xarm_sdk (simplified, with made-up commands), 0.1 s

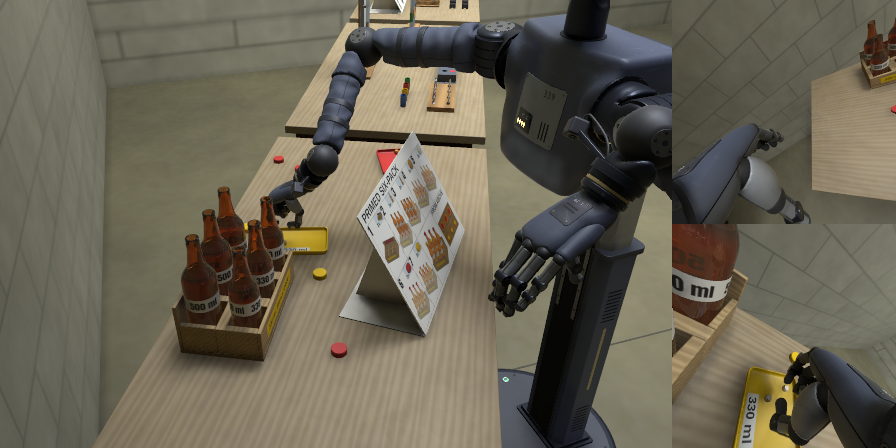R 546 -356 58, 0 0 -100, 75 -67 0, 11, tips 18 28 107, 18 66 108, 7 43 74, -10 40 66, -21 39 59. L 403 412 400, 0 0 -100, -100 0 0, 96, tips 15 12 123, 21 -106 124, 4 -106 125, -13 -107 122, -28 -104 102. Base. Camera 848 918 903, -27 -79 -54, -94 34 -2
right.set_servo_cartesian([546.2, -355.5, 58.0, -180.0, -0.3, 48.3])
right.set_gripper_position(97)
right.move_thumb(17.7, 28.3, 106.9)
right.move_index(17.7, 65.6, 108.1)
right.move_middle(6.5, 43.1, 73.8)
right.move_ring(-10.0, 39.9, 65.5)
right.move_little(-21.1, 39.1, 59.3)
left.set_servo_cartesian([402.6, 412.5, 400.4, 180.0, 0.0, -90.0])
left.set_gripper_position(850)
left.move_thumb(15.0, 12.0, 123.1)
left.move_index(21.1, -105.6, 124.2)
left.move_middle(3.9, -106.2, 125.3)
left.move_ring(-12.6, -106.9, 121.5)
left.move_little(-28.1, -104.4, 102.2)
base.move(0.0, 0.0, 0.0)

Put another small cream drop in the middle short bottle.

right.set_servo_cartesian([545.1, -357.3, 36.9, -180.0, -0.3, 48.3])
right.set_gripper_position(96)
right.move_thumb(17.6, 28.4, 106.9)
right.move_middle(6.5, 43.2, 73.9)
right.move_ring(-10.0, 39.9, 65.1)
right.move_little(-21.6, 39.1, 59.4)
left.set_servo_cartesian([402.9, 412.5, 400.3, 180.0, 0.0, -90.0])
base.move(0.1, 0.0, 0.0)
